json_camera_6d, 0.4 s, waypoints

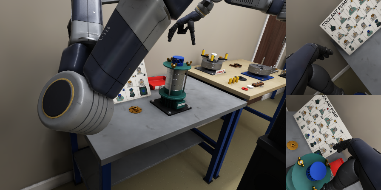R 187 -263 880, -9 90 43, -92 -24 32, 96, tips 15 -12 123, 23 105 125, 6 106 125, -10 40 66, -21 39 60. L -176 -130 593, -8 90 44, 41 43 -81, 96, tips 15 12 123, 21 -106 124, 4 -106 125, -13 -107 122, -28 -104 102. Base. Camera 491, 8 -90 -43
{"right": {"position": [0.187, -0.263, 0.880], "rotation": [-0.387, 0.371, -0.844, -0.918, -0.240, 0.316], "gripper": 0.096, "thumb": [0.015, -0.012, 0.123], "index": [0.023, 0.105, 0.125], "middle": [0.006, 0.106, 0.125], "ring": [-0.010, 0.040, 0.066], "little": [-0.021, 0.039, 0.060]}, "left": {"position": [-0.176, -0.130, 0.593], "rotation": [0.909, -0.112, 0.401, 0.408, 0.431, -0.805], "gripper": 0.096, "thumb": [0.015, 0.012, 0.123], "index": [0.021, -0.106, 0.124], "middle": [0.004, -0.106, 0.125], "ring": [-0.013, -0.107, 0.122], "little": [-0.028, -0.104, 0.102]}, "base": [0.000, 0.000, 0.000]}

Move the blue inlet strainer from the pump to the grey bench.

{"right": {"position": [0.184, -0.236, 0.892], "rotation": [-0.387, 0.370, -0.845, -0.918, -0.240, 0.315], "gripper": 0.074, "thumb": [0.015, 0.003, 0.125], "index": [0.023, 0.092, 0.126], "middle": [0.006, 0.094, 0.125], "ring": [-0.010, 0.040, 0.066], "little": [-0.021, 0.039, 0.060]}, "left": {"position": [-0.176, -0.130, 0.593], "rotation": [0.909, -0.112, 0.401, 0.408, 0.432, -0.804], "gripper": 0.096, "thumb": [0.015, 0.012, 0.123], "index": [0.021, -0.106, 0.124], "middle": [0.004, -0.106, 0.125], "ring": [-0.013, -0.107, 0.122], "little": [-0.028, -0.104, 0.102]}, "base": [0.000, 0.000, 0.000]}
